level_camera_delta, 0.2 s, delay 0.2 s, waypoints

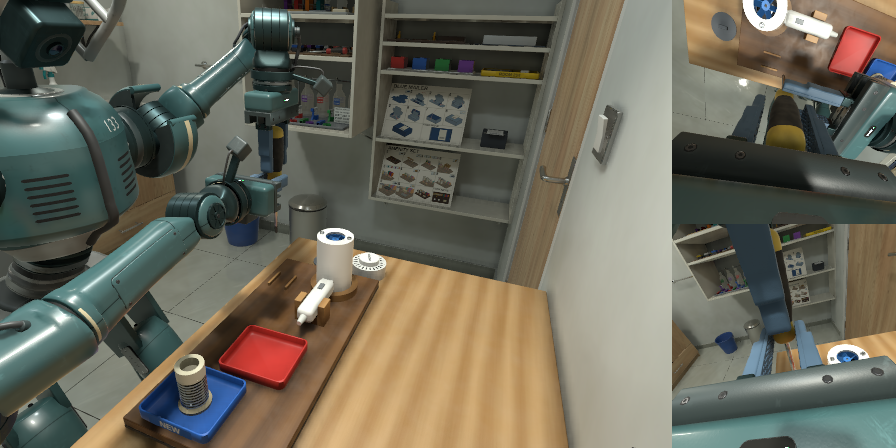R -105 238 681, 36 6 93, 93 1 -36, 26. L -103 205 687, -2 100 0, -31 -1 -95, 45. Base. Camera 508, 1 43 90, 100 -3 0

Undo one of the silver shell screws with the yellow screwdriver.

R500500500500500500485 L500500500500499500500 B500500500
